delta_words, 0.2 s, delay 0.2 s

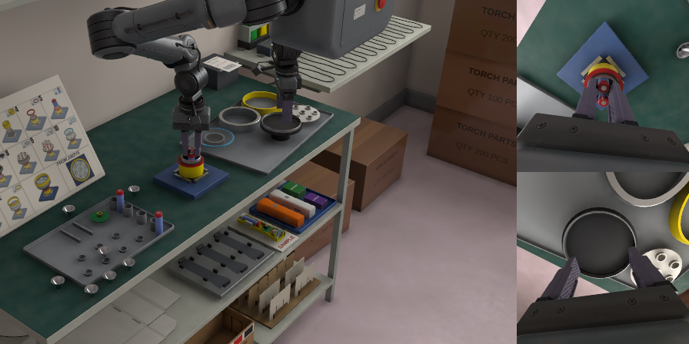R 121 1036 2036, 1 100 -1, -16 1 99, 78. L -138 1019 1752, 0 100 0, -100 0 0, 22. Base. Camera 1125, 2 53 85, 100 -4 0

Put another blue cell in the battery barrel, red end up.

R left 1 L left 42 up 52 near 36 cw 8 open 12 B500500500
